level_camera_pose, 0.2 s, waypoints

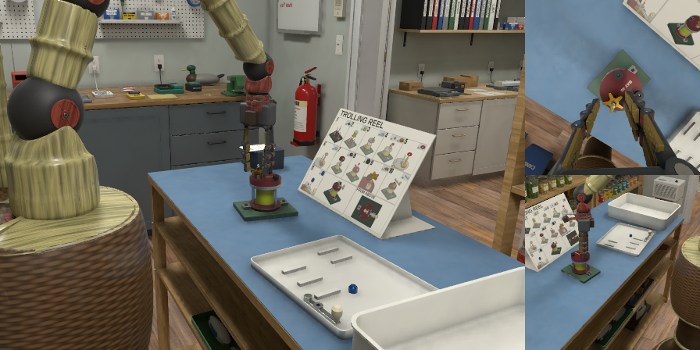R -8 410 1385, 0 100 1, 90 0 -43, 50. Camera 553, 1 30 95, 100 -2 0
R498603596500600501590500457050

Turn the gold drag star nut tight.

R498603596500600500600500496050
